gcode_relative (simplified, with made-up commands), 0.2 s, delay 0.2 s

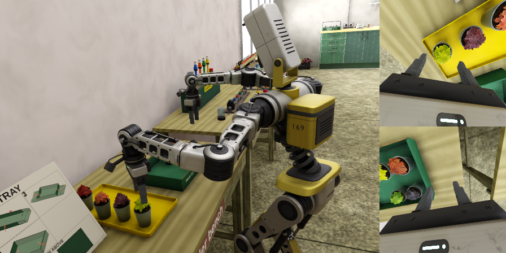R 520 61 962, 0 0 -100, 40 -91 0, 50. L 204 607 925, 0 0 -100, 95 -31 0, 77. Base. Camera -554 1007 1454, 72 -61 -35, -67 -74 -9

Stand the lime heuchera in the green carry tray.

T2 G91 G1 X-0.7 Y-0.5 Z-29.5 A0.0 B0.0 C0.0 S73.8
